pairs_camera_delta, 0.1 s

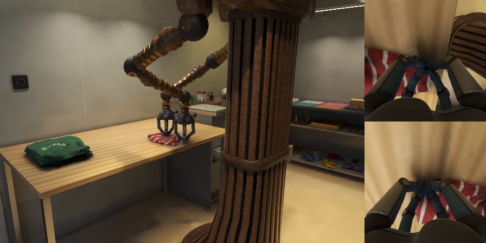R -115 87 1882, 0 97 22, 2 22 -97, 4, tips 0 -10 176, 5 2 172, 0 14 176, -9 -1 174. L 14 115 1729, 0 98 22, 100 0 2, 6, tips 0 14 173, 12 1 172, 0 -12 173, -15 1 174. Base. Camera 1319, 0 -98 -22

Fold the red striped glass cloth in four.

R: position x=+0 y=-8 z=-4 rotation rx=-0.9 ry=+0.1 rz=-0.6 grip=-4 thumb thumb_x=+0 thumb_y=+25 thumb_z=-19 index index_x=-29 index_y=-1 index_z=-25 middle middle_x=-1 middle_y=-38 middle_z=-31 ring ring_x=+33 ring_y=+1 ring_z=-28 | L: position x=-1 y=-8 z=-1 rotation rx=+0.7 ry=-0.1 rz=+0.6 grip=-6 thumb thumb_x=+0 thumb_y=-19 thumb_z=-14 index index_x=-31 index_y=-1 index_z=-23 middle middle_x=+0 middle_y=+30 middle_z=-24 ring ring_x=+33 ring_y=+0 ring_z=-25 | base forward=+0 left=+0 turn_left=+0.0
